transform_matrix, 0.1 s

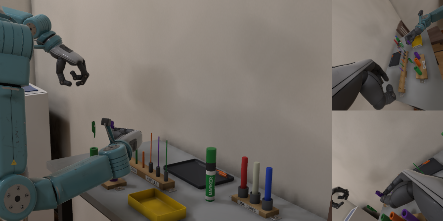R 402 -62 939, 0 100 0, 100 0 -8, 0, tips 15 38 124, 16 54 126, 7 44 65. L 413 217 1009, 7 -8 -99, -67 74 -10, 5, tips 18 -32 106, 18 -61 108, 6 -44 75. Base. Camera -284 -1341 1384, 54 80 -26, 83 -55 1
right matrix: 0.076 0.997 0.002 0.402 0.003 -0.002 1.000 -0.062 0.997 -0.076 -0.003 0.939; gripper: 0.000; thumb: 0.015 0.038 0.124; index: 0.016 0.054 0.126; middle: 0.007 0.044 0.065
left matrix: -0.740 -0.669 0.069 0.413 -0.672 0.736 -0.078 0.217 0.001 -0.104 -0.995 1.009; gripper: 0.005; thumb: 0.018 -0.032 0.106; index: 0.018 -0.061 0.108; middle: 0.006 -0.044 0.075
base: 0.000 0.000 0.000

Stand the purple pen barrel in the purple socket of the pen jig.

right matrix: 0.077 0.997 0.002 0.402 0.004 -0.003 1.000 -0.062 0.997 -0.077 -0.004 0.922; thumb: 0.016 0.044 0.122; index: 0.017 0.048 0.124
left matrix: -0.740 -0.669 0.069 0.413 -0.672 0.736 -0.078 0.217 0.001 -0.105 -0.995 1.009; gripper: 0.006; thumb: 0.018 -0.032 0.107; middle: 0.006 -0.044 0.074
